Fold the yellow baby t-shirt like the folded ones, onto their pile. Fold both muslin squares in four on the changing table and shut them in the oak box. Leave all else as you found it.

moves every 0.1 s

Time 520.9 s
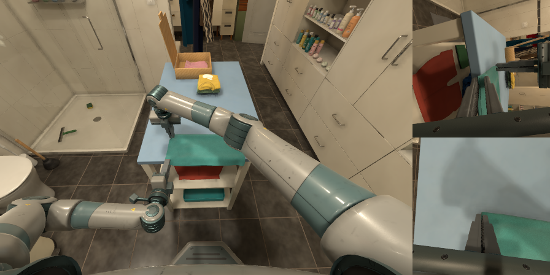C550 R452657384500599513600499503003e525590330 L452660347497531595499405531011e372624279 E500550

L501499500500500500495
L501499499500500500497
L501499499500500500497
hold
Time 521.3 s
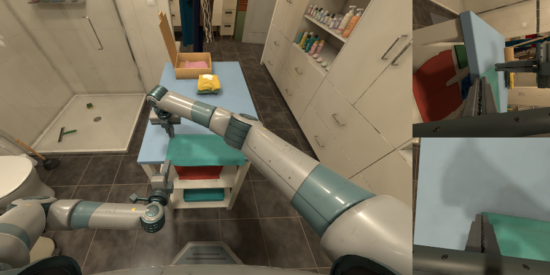C550 R452657384500599513600499503003e525590330 L452660347497530595498405530004e372624279 E500550

L500501499499500501497
hold
hold
L501503498499500500504
hold
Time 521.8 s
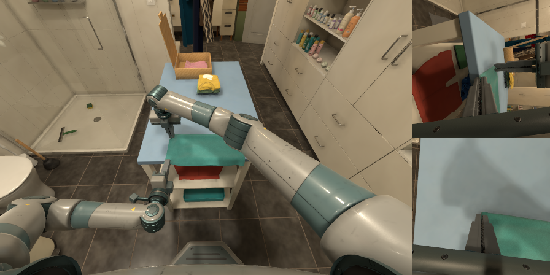C550 R452657384500599513600499503003e525590330 L452659347497530595499405530003e372624279 E500550

hold
hold
hold
R508494499 L507494499499503507500
R515489499 L514487500499505513500
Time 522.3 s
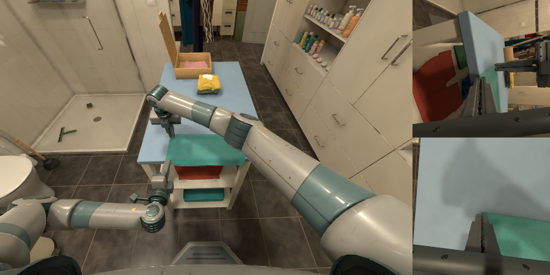C550 R453657384501599514600499503003e525590331 L453659347497530595502405530003e372624279 E500550

R520484499 L519481500499507518500
R521483499500500501500 L522479501499507520500e515497525
R520483499 L520479500500507520500e515496525
R519483499 L519480500500507519500
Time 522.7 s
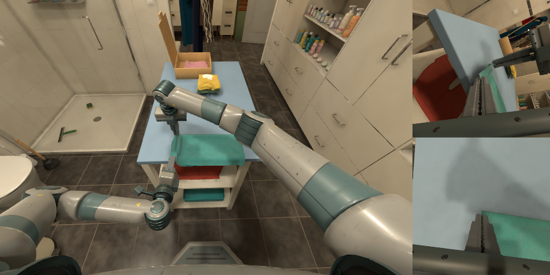C550 R459651383500599514600500503003e533590333 L459652347498531595526408530003e376623286 E500550

R518483499 L518482499501506518500
R518483499 L518483499501506518500
R518484499 L518484499501506518500
R518484499 L518484500500507518500e515499515
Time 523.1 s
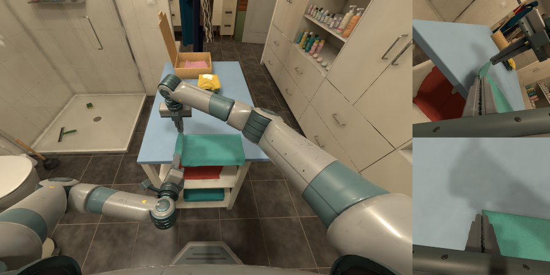C550 R465647383500599514600500503003e540589335 L464647347499530595544415527003e382623293 E500550

R517484499 L518484500500507518500e514503509
R517484499 L518483499500507518500e514507504
R518483499 L518483499501506518500e516510501
R520483499 L519483499501506518500e518510501
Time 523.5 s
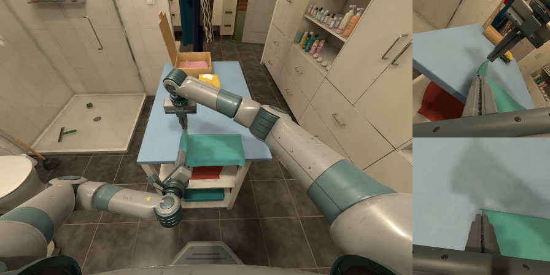C550 R470641384500599514600500503003e546587336 L470642347500530595563426523003e387625295 E500550

R521482499500500503500 L521482499501507519500e520510502
R523481499500499505500 L523481499501507520500e522510504
R524481500500499507500 L524480499501508520500e524510505
R524480500499499508500 L525480499502507520500e526510506
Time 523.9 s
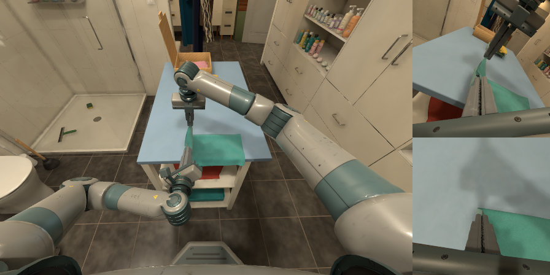C550 R478635384494599514600505504003e555587337 L478635348501529596582445516003e394629296 E500550

R525480500499499508500 L525480499502507520500e527509506
R525479499499499509500 L526480499502507521500e529509506
R525480499500499508500 L526480499501508521500e529507506
R525481498500499508500 L525480499501508521500e529507505
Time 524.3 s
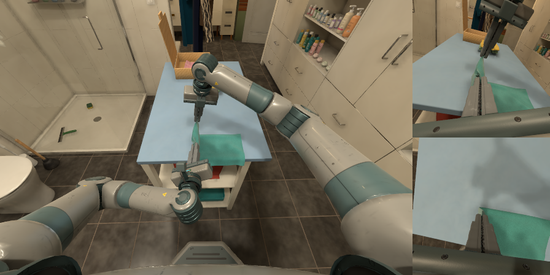C550 R485629384485598513599514505003e567587336 L486630348502528596593463509003e404632298 E500550

R524482499500499508500 L525481499501508520500e528506505
R524484499500499509500 L524484499501507520500e528507503
R523489499500498509500 L524489499501507519500e527507500
R523493499499498510500 L523494499502506518500e524509497
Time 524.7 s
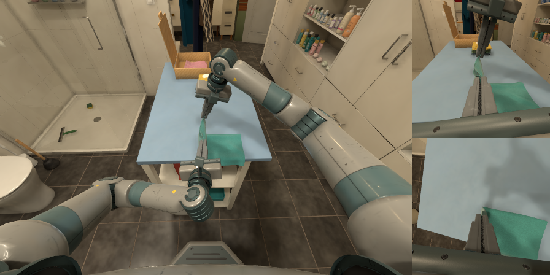C550 R494623384474596513597525507003e578588334 L495624348504529596599489500003e414634299 E500550

R522498499499498510500 L522498499502506517500e521510494
R522501499499499511500 L522501500502506517500e520510492
R521503500500499511500 L522502500501506517500e519510490
R521504499500499511500 L522503499502506517500e519510490
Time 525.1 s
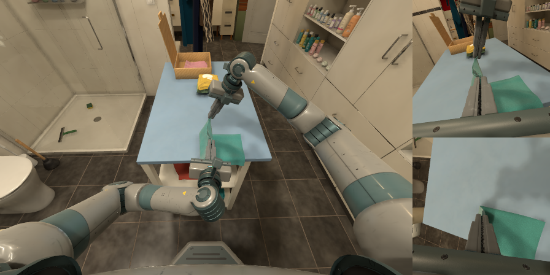C550 R502624384462592512592537508003e589593329 L502625348505528596599509493003e421638297 E500550

R521503499500498510500 L521503499502506517500e518510490
R522504499500498510500 L521504499502506517500e518510489
R521504500500499510500 L521504499501507517500e518509488
R521506500500499511500 L521506499501507517500e517509487
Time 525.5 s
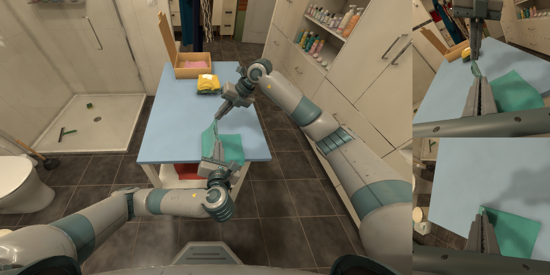C550 R509626384451587511587548509003e598597323 L509626348506527596595529486003e428641293 E500550

R520509499500499511500 L521510498501506517500e515509487
R520512499500498510500 L520513499502506516500e513505494
R519516499500499510500 L519515499502506516500e510500500
R519518499500499510500 L518517499502506517500
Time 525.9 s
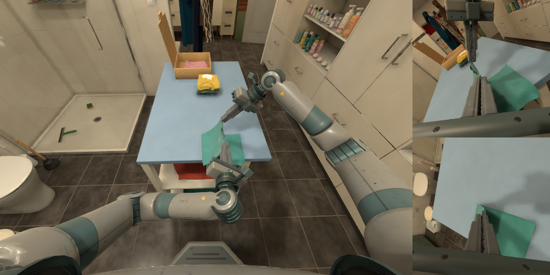C550 R516630384441580509580558511003e605603316 L516631348507527596586547481003e433644290 E500550

R518518499500499510500 L518518500502506517500
R519519499500498510500e510519480 L519519499502506517500
R518519499500498510500 L519519499501506517500
R518520499499498510500 L518520499501506517500
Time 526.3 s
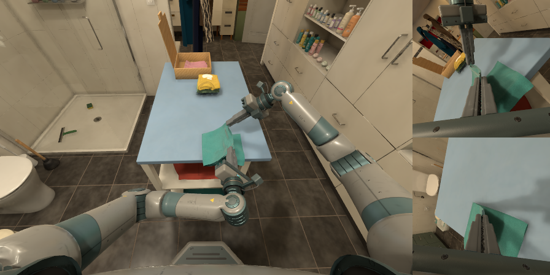C550 R522637384431572508573568512003e610609309 L523637349508526596573564477003e436642292 E500550

R517519499500499510500 L517520499501506515500
R516519499500499509500 L516520499502505514500
R514520499500499508500 L515520499502505513500e510492511
R514520499500499508500 L514520499501504513500e511491512
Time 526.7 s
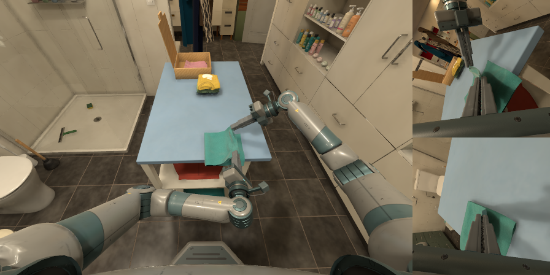C550 R528644385424565506565575513003e612613303 L529644349509525596560576474003e439641294 E500550

R514521499500499507500 L513520500501504513500
R513519499500499507500 L513520499501504512500
R509513499500500505500 L509513499501503509500
L504506499
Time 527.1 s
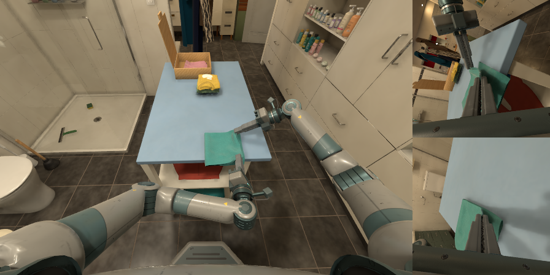C550 R532650385419558506558580513003e612617300 L533651349509525596548583473003e443639297 E500550

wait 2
L499499499
R499499499
hold
R498499499
R497499499 L498499499
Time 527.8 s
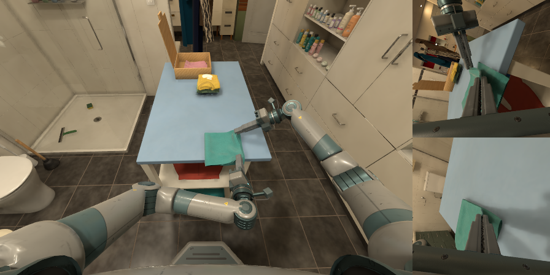C550 R532650385419558506558580513003e612617299 L533651349510526596548584473003e443639297 E500550

hold
hold
hold
R503503499500499501500 L503503498500501504500
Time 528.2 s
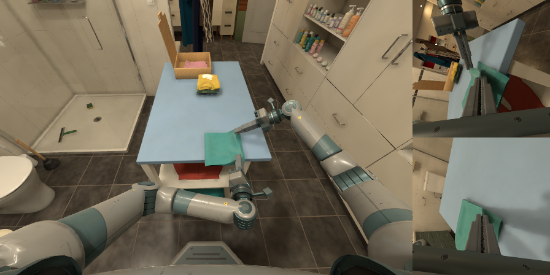C550 R532650385419558506559580513003e612617300 L533651349510526596548584473003e443639297 E500550

R507507498500499503500 L508507497501501508500
R511511497500499504500 L512510497501501511500
R512511497500500504500 L512510497501500511500
R509508497500500503500 L508507497
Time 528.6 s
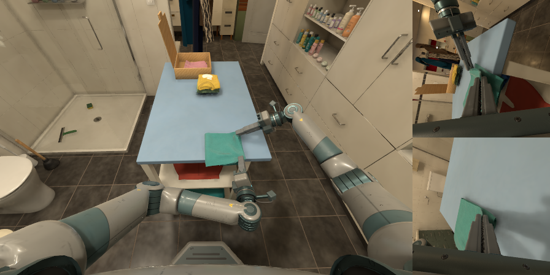C550 R535653384417556505556582513003e612619298 L536654348508526596540588473003e447638297 E500550

hold
hold
hold
hold
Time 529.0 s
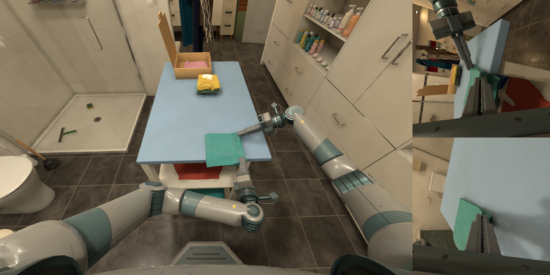C550 R536655384416554505554583513003e612619298 L537655348507526596536589473003e449639297 E500550

hold
R499500499
R498502499
R497503499
R497504499
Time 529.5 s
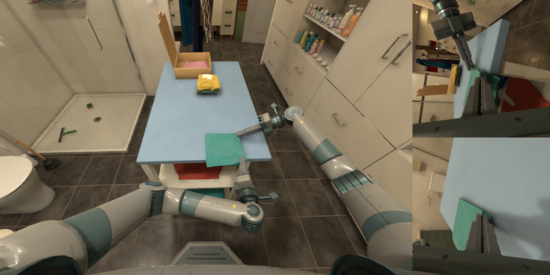C550 R536656384416554505554583513003e612620298 L537655348507526596536589473003e449638297 E500550

hold
hold
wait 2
R500500501 L501499502
R502500503 L503499504
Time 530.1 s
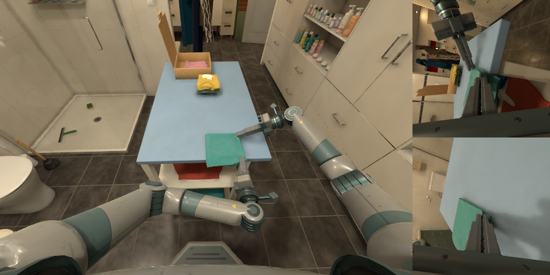C550 R536656384416554505554583513003e611620298 L537655348507526596536589473003e449638297 E500550

R504500506 L504498506
R506500507 L505498506
R506500507 L505498506
R506500506 L505498506
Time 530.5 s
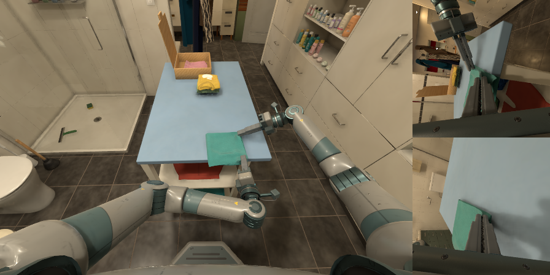C550 R537656386416554505554583513003e610619300 L539655350507526596536589473003e450638297 E500550

L503498504
hold
R500500500
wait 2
R501499499 L500500496
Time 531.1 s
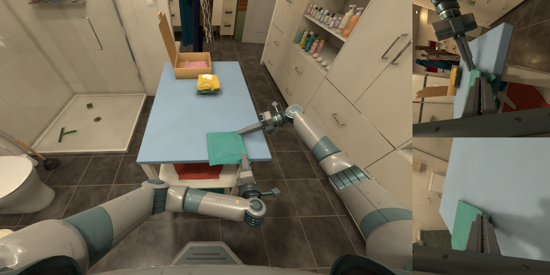C550 R538656388416554505554583513003e610618300 L540655352507526596536589473003e451637298 E500550

R501498499 L500502494
L500502493
hold
hold
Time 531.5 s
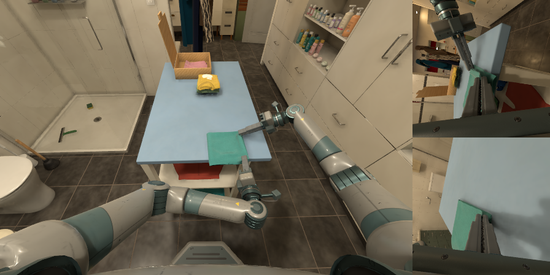C550 R539656387416554505554583513003e610618300 L540655350507526596536589474003e451638297 E500550

hold
hold
R497495499500500500515 L498495500500500500517
R496492499500500500517 L496491500500500500521
R502494498 L496490496
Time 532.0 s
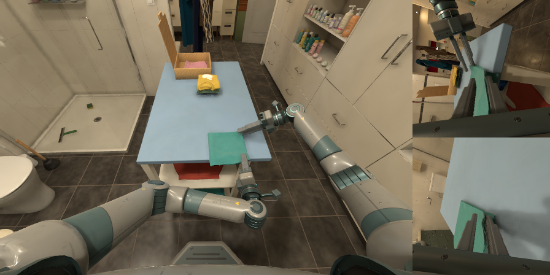C550 R538654388416554505554583513020e611618301 L540654350507526596536589474024e451638298 E500550

R509494499500500499504 L497493491500500500505
R515492499 L498495484
R517490498501500500503 L498495480500500500505
R516488497 L497495479
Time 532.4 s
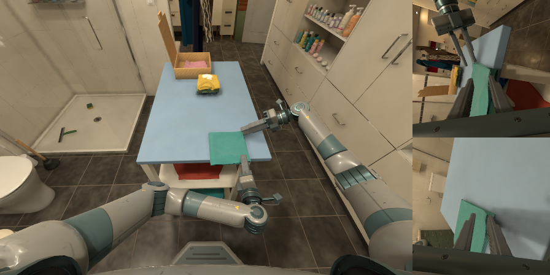C550 R543652387416554505554583513027e613616300 L539652345507526596536589473034e451638296 E500550

R515488497 L496496481
R510491498 L497497487
L498498493
hold
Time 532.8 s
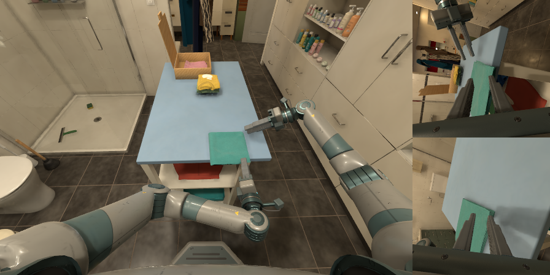C550 R546649387416554505554583514027e615615299 L538652341507526596536589473034e451639295 E500550

hold
hold
R502498496507498498500 L496500498500499493500
R505497493514496497500 L493500497499497487500
R508496490519494495500 L490501496498496481500
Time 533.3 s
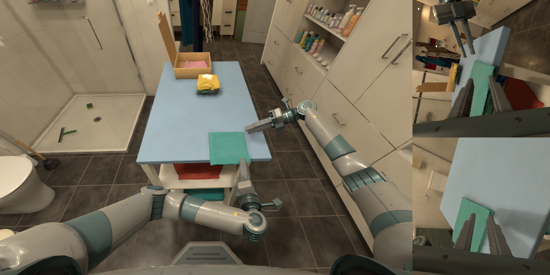C550 R548649386417555508555580522027e617615297 L537652341507526596544586473034e450640294 E500550

R509495489521493495500 L490500495498495479500
R509495489522493495500 L489501496498495479500
R509496490522493495500e511506479 L489501496497495479503
R508496490521493496500 L489501496498495479500
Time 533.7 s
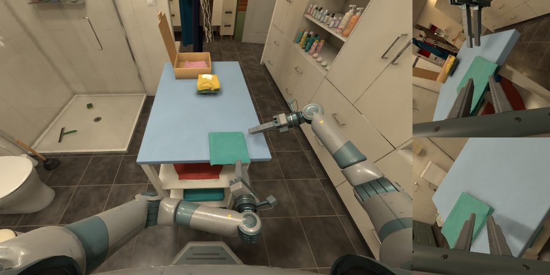C550 R551648383419557516557568546027e623616290 L534652340509527596565571474037e446644289 E500550

R508495490521493496503 L490501496498496479500
R508495490521493496500 L489501496498495479500
R508495490522493495500 L490500496498496479500
R508494490522493495500 L489501496498495479500
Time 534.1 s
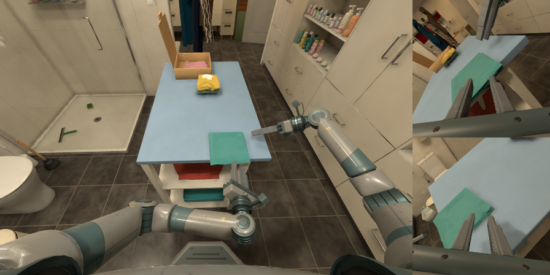C550 R554647380421556523555551566030e627618283 L531653339510528596582552476037e441647284 E500550

R507495490521493495500 L490501496498495479500
R508494490521493495500 L490500496498495479500
R508494490520495496503 L490501496497496479503
R505496487512501500500 L489501497497495479500
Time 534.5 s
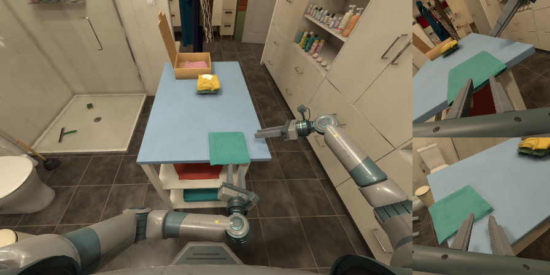C550 R557645377422554531552530580033e630619275 L527654338512528595593529480040e437650279 E500550

R502498484502509505500 L489501498497495479500
R500500482494514509500 L488502499497495479500
R499500481491516510500 L488502499497495479500
R499500481491516510500 L489502499497495479500e488504489
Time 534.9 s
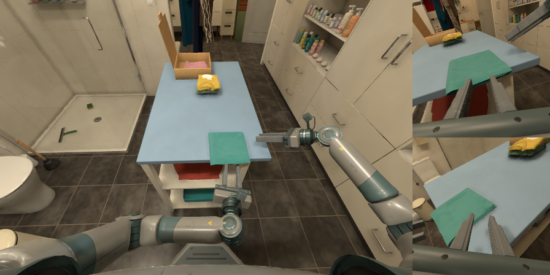C550 R558645371423549541561539569033e634620264 L524655337513528595599505485040e432652274 E500550

R499500481492517510503 L489503499497495479500e489504489
R500500481492517511500 L489502499497495479500e488504489
R500501481491517511500 L488502498496495479503
R500500482491516510500 L488502499496495479500
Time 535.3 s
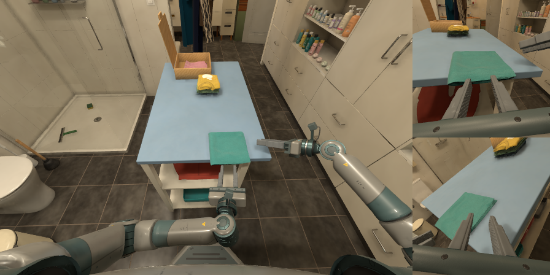C550 R558646365426544551567553551036e636621252 L520656337515529595597480491043e428653270 E500550

R500501482491516510500 L488502499496495479500
R500501482492516510500e499505468 L489502499497494479500
R500501481492517510503 L489502499497494479500
R500501481492517510500 L489502499497494479500
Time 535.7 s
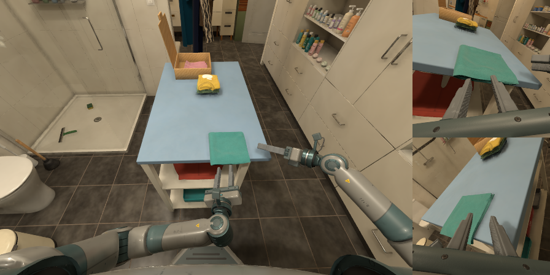C550 R558647360431542559569564535038e637622242 L517657337515529594591459498043e424654265 E500550

R499501481492517510500 L489502499496495479500
R495504484492516512500 L489502500496495479500
R490506486493516513500 L489503501496495479503
R486509488494516514500 L490503502496495479500e491502490
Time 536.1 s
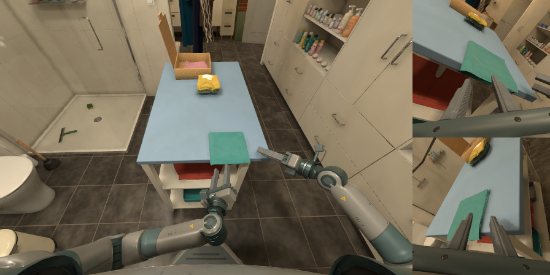C550 R557648355438539568564575515039e631628231 L514658338517529594578438505046e420655260 E500550

R485509488495517514504 L490502502495495480500e492501491
R485509488495517514500 L490502502495494480500e493501491
R486510488495517514500 L490502502495494480500
R486510488495517514500 L490503501496494479500
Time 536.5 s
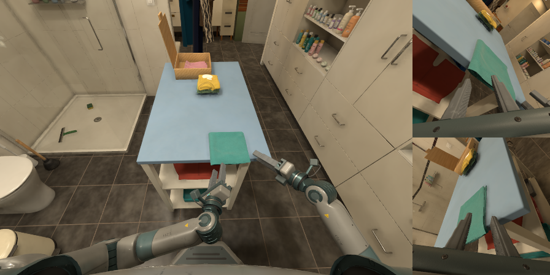C550 R552652350448534578550586496043e614641219 L510659339518531593558420515046e418656256 E500550

R487511488495517514503 L490502502496494479500
R486510488495517514500 L491502502496495479500
R487511488494517514500 L491502502495495479500
R486511488494517515500 L490502502495495479500
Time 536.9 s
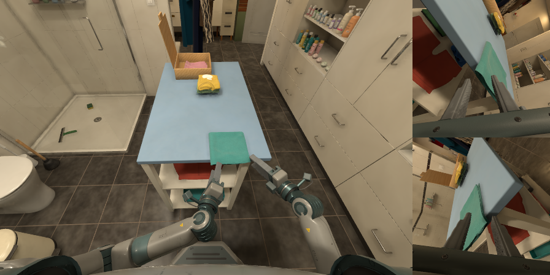C550 R548656347458531585533593482046e590650208 L508660340520531593535409523046e416656252 E500550

R487510488495517515503 L490503502495494479500
R487511488495517514500e422505475 L490502502496494480500
R488510488495516513500e426500479 L491502502496494481500
R491507491496512509500e447499486 L494501501497496486500
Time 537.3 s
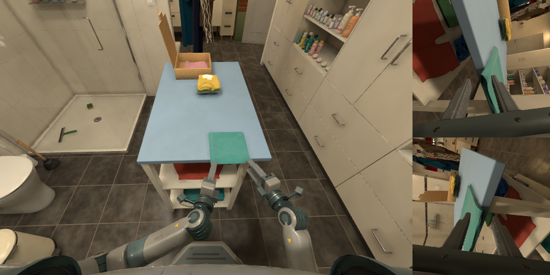C550 R544660343470531590512595472049e564652199 L505661341521531593511405529046e414656247 E500550

Re472499493
hold
hold
hold
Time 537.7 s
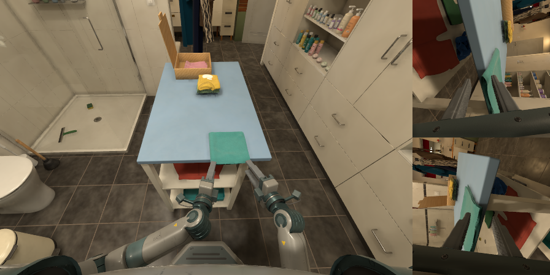C550 R543660342473531591509595470049e557652197 L504661341521531593507405530046e414656245 E500550

hold
hold
R498499508 L501499508
R496500517500500500497 L503499517
R495500525 L505499524e505498522
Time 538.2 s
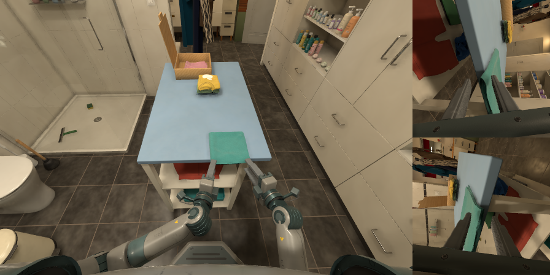C550 R543660345473531591509595470046e556653200 L505661344521531593507405530046e414656247 E500550

R495500525500500500494 L505499524500500500494
R497496517 L503495517
R498491507500500500495 L501490507500501500494
R500488500 L500486500
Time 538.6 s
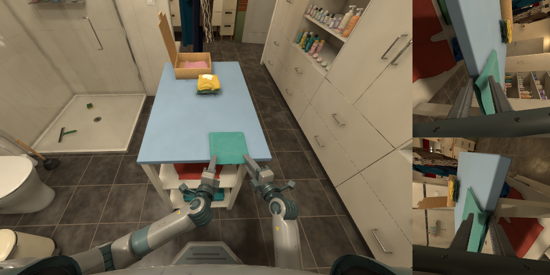C550 R542659351473531591509595470035e554655207 L506659350522531593507405530034e416656253 E500550

R500488498500500500495 L500486498500500500495
R500493498 L500492498
R500499498500500500495 L500498499500500500495
R501503498 L499503498
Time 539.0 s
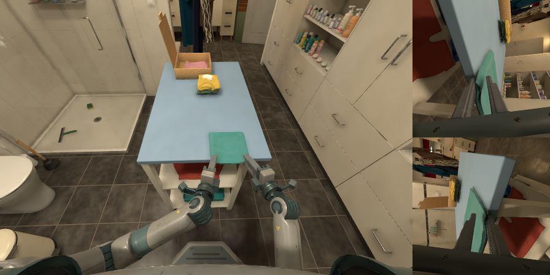C550 R542657351473531591509595470025e553655207 L506657350521531593507405530024e416656254 E500550

R501505497500500500495 L499505497501500500495
R500505497 L499505496
R500505497500500500495 L500505497500500500495
hold
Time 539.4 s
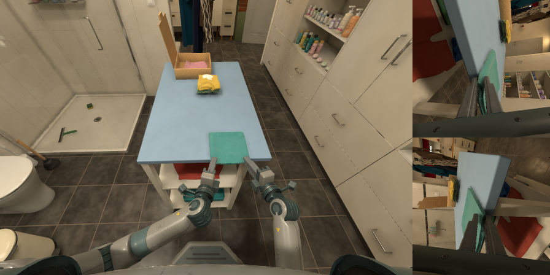C550 R542659350473532591509595470015e553655206 L506659349522530593507405530014e416656252 E500550

R500501499501500500495 L499502499500500500496
R500500499 L499500499
R500500499500500500497 L499500498500500500497
hold
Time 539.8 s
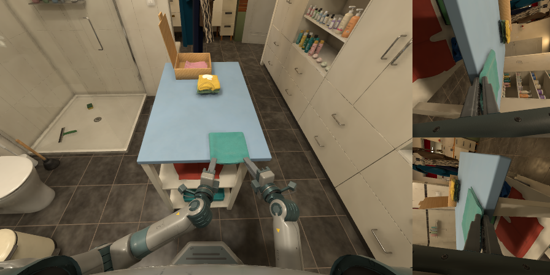C550 R542659350473531591509595471006e554655206 L506659349522530593507405529006e415656252 E500550

R500501499499500500497 L500502499499500501497
hold
L500502499
R501502498499500500504 L500502498499500500500
hold
L500502499499500500504
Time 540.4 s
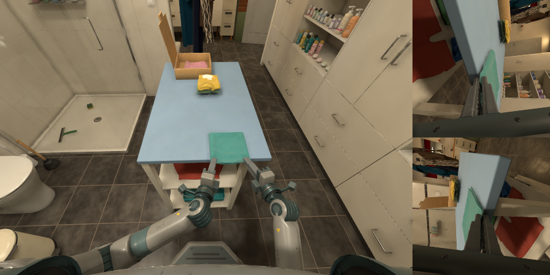C550 R542659350473530591509595471005e554655206 L506659349522530593507404529005e416656252 E500550

R500501499
hold
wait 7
R500491504498500500500 L500492504497500500500
R500480509496500500500e493506522 L499481510496500500500
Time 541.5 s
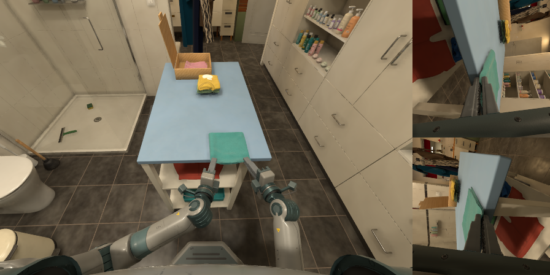C550 R542658351473531591509595470005e553655207 L506658349522530593507405529005e416656253 E500550

R500471514495500499500e490508533 L499472516495500500500
R500468516495500499500 L499468518495500500500
R500468516496500500500 L500468518496500500500
R500468516497500500500 L500468517496500500500
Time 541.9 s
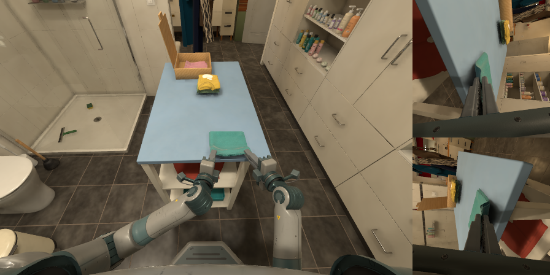C550 R542649355473536589509593465005e550658218 L505649355522536591507407535005e418654261 E500550

R500470517497500500500 L500469518497500500500
R499471519497500500500 L499471518497500500500
R499471519496500500500 L499471519497500500500
R499471519496500500500 L499471519496500500500e510489533
